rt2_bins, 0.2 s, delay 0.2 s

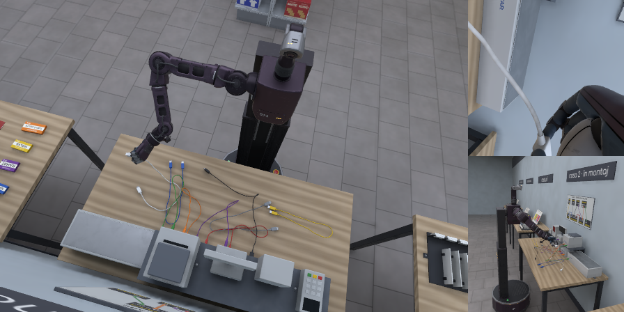R 371 -558 1077, 17 -86 -48, 98 18 1, 7, tips 15 24 92, 15 48 93, 6 38 52, -9 36 47, -18 35 42. Base. Camera 800 -71 2210, -43 -4 -90, -22 97 6

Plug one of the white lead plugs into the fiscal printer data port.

0 126 125 170 115 123 158 255 128 128 128 128 128 128 128 128 128 128 128 128 128 128 128 128 128 128
